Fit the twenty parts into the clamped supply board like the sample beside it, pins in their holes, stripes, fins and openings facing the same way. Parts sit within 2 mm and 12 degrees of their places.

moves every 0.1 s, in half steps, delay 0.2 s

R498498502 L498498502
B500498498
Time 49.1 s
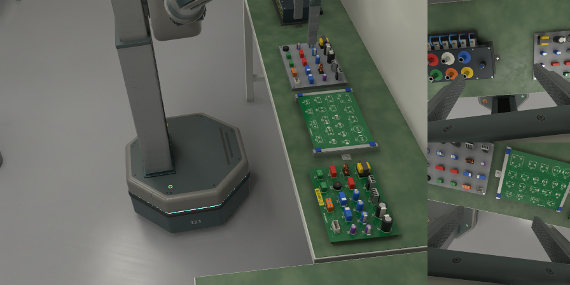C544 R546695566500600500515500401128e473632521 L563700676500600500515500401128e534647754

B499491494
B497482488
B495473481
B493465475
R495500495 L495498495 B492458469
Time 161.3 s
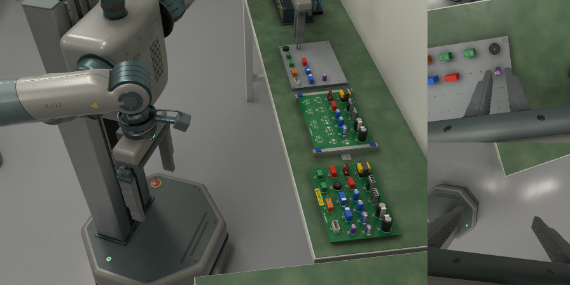C544 R452695421500600500463500407128e367632419 L552747635500600500492500600024e501685703

hold
hold
hold
L498508500
L498516500
L498522500
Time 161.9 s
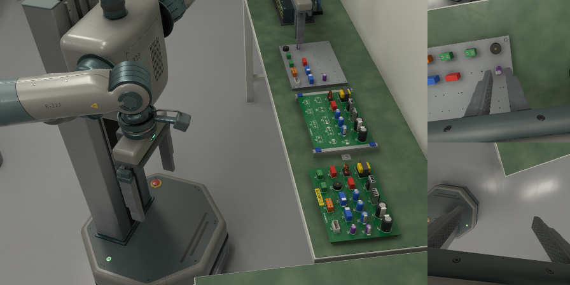C544 R452695421500600500463500407128e367632419 L552747634500600500492500600024e501685702

L498524502
L498522502
L498520500
L498516500
hold
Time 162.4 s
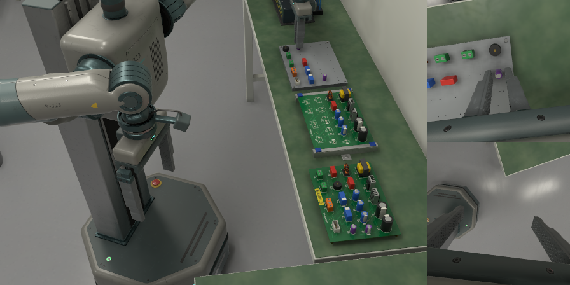C544 R452695421500600500463500407128e367632419 L552752634500600500492500600024e501686703

L498506500
hold
L498500500
L498498500500500500476
hold
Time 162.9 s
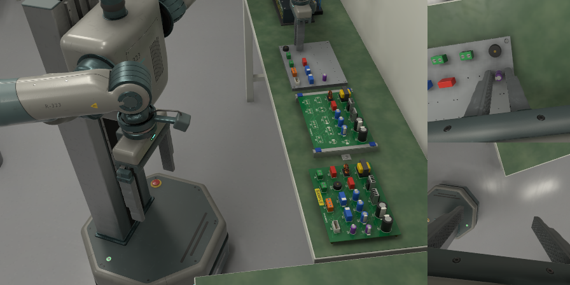C544 R452695421500600500463500407128e367632419 L552754634500600500492500600024e501686703

hold
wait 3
L498490500
L499476496
L501452478
L506434453
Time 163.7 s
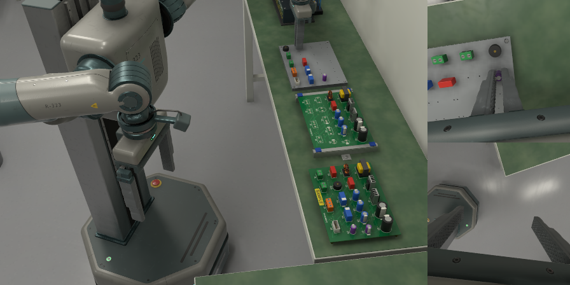C544 R452695421500600500463500407128e367632419 L552754634500600500492500600012e501686703

L512430422e560446450
L514440395e576434431
L516460379e584432416
L517478371e585440408
L517492369e583450400
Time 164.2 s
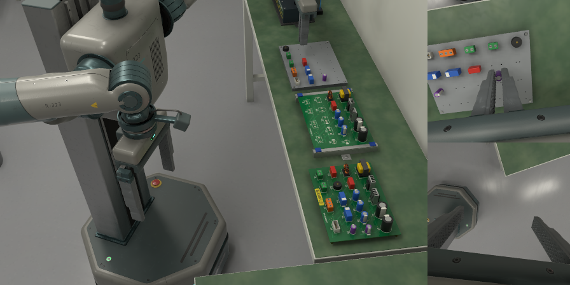C544 R452695421500600500463500407128e367632419 L554742621500600500492500600012e510678696

L517496369e579458397
L519498368e574464391
L519498368e570470388
L519498368e565474382
L519498370e559478381
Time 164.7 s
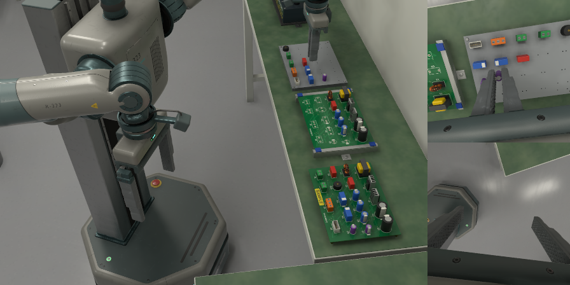C544 R452695421500600500463500407128e366632419 L558740593500600501491499600012e527667675

L519498370e552480378
L517500371e546484377
L517498371e540488376
L519498370e535492370
L519498370
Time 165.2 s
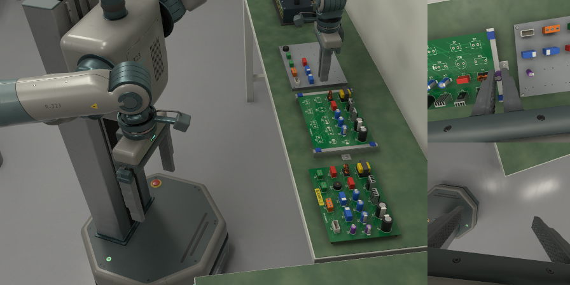C544 R452695420500600500463500407128e366632419 L563740566500600501491499600012e539662649

L519498370
L519500370
L519498370
L519498370
L517500375
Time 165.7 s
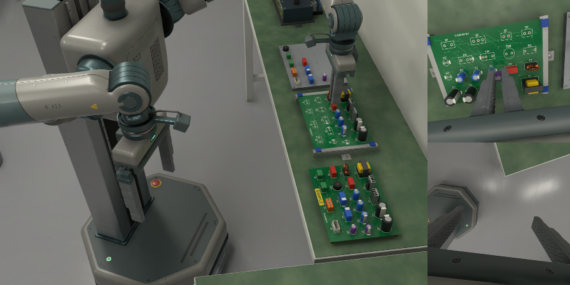C544 R452695420500600500463500407128e366632419 L567740538499600501491499600012e545661622

L517504387
L514512405
L510526438
L504540467
L503540490
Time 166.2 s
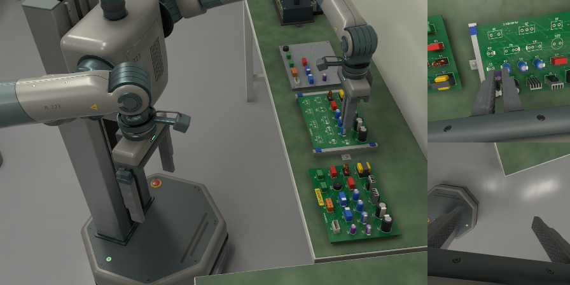C544 R451695420500600500463500407128e366632419 L571741514499600501492499600012e545665596

L500530500
hold
L498506502
L498500502
hold
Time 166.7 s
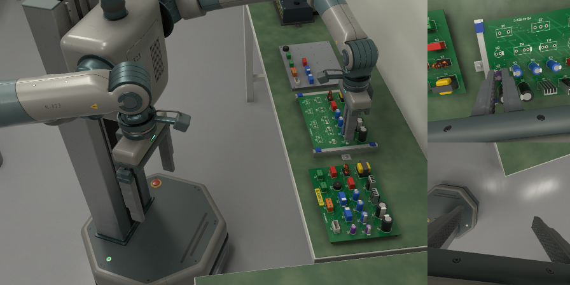C544 R452695420500600500463500407128e366632419 L571748511500600500491500600012e546669592

hold
hold
hold
L499498504
L499498506
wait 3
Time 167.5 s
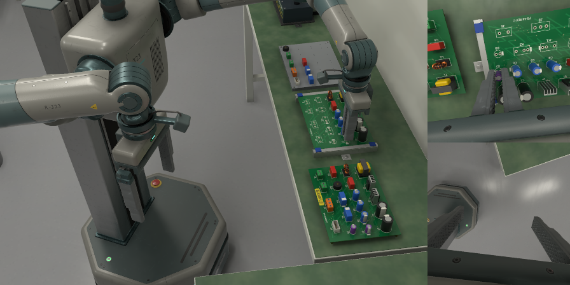C544 R451695420500600500463500407128e366632419 L571748511500600500492500600012e546669592

hold
L498502502
L498506500
L498508500
L498506502
L500504502
hold
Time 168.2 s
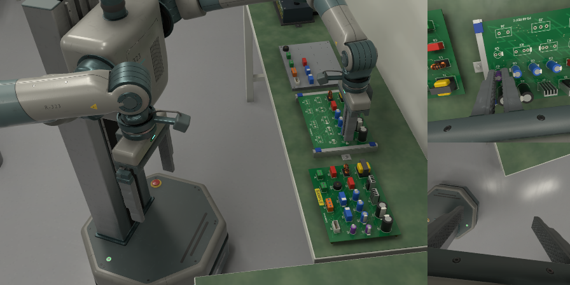C544 R451695420500600500463500407128e366632419 L571749511500600500492500600012e546670592

L498502502
L498502502
L498504502
L498506502
L498506502
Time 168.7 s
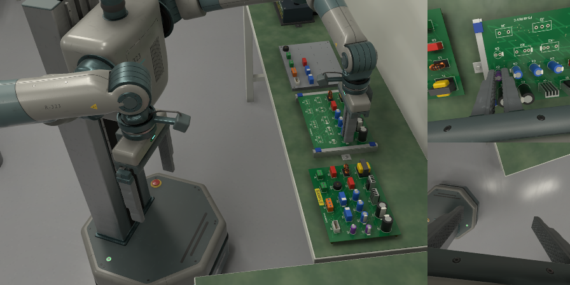C544 R451695420500600500463500407128e366632419 L571750511500600500492500600012e546670592

L498506502
L498504502
hold
hold
hold
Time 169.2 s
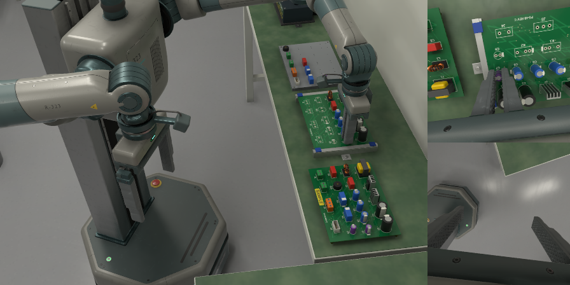C544 R451695420500600500463500407128e366632419 L571752511500600500492500600012e546671592

hold
hold
L498502502
hold
hold
L498502502500500500510
L498502502500500500506
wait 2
L499492504
L499484504e497490494
